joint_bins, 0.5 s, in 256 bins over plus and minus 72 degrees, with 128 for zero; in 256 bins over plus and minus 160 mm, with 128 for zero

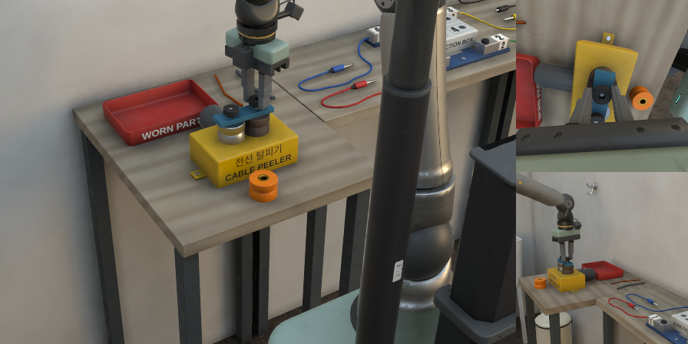R joints 8 6 12 108 -1 66 -101, 460 22 128, 0 0 -100, -96 -27 0, 27. Torso joints 391. Camera -680 709 911, 70 -42 -58, -51 -86 1

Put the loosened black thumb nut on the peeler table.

145 128 146 128 125 128 26 0 128
